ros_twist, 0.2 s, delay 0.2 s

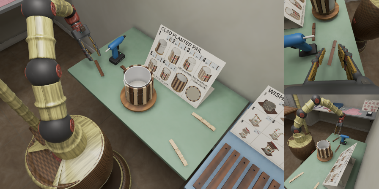R 457 345 107, -2 -61 -79, -100 6 -2, 48. Base. Camera 23 -472 1001, 40 38 -83, 69 -72 0

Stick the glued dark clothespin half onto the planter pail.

twist: {linear: {x: 0.004, y: -0.087, z: -0.092}, angular: {x: 1.07, y: -0.24, z: -0.47}}
gripper: {position: 0.037}
cmd_vel: {linear: {x: 0.000, y: 0.000}, angular: {z: 0.00}}
